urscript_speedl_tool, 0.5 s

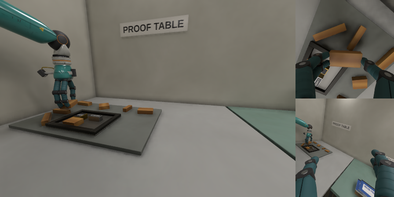R 338 -173 -87, -22 7 97, 92 -33 23, 126, tips 0 -75 146, 12 74 147, -12 74 147. L -338 120 459, 1 100 -1, -24 1 97, 75, tips 0 48 145, 12 -44 146, -12 -44 147. Base. Head 46 13. Camera 1095, 0 23 97, 100 0 0

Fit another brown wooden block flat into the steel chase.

speedl(in_tool([0.000, 0.000, 0.000, 0.00, 0.00, 0.00]), a=5) # right
rq_move(0) # right
set_thumb([0.000, 0.000, 0.000]) # right
set_index([0.000, 0.000, 0.000]) # right
set_middle([0.000, 0.000, 0.000]) # right
speedl(in_tool([-0.031, -0.094, 0.001, 0.01, 0.00, 0.70]), a=5) # left
rq_move(133) # left
set_thumb([0.000, 0.000, 0.000]) # left
set_index([0.000, 0.000, 0.000]) # left
set_middle([0.000, 0.000, 0.000]) # left
set_base([0.000, 0.000, 0.000])
set_head([0.00, 0.00])
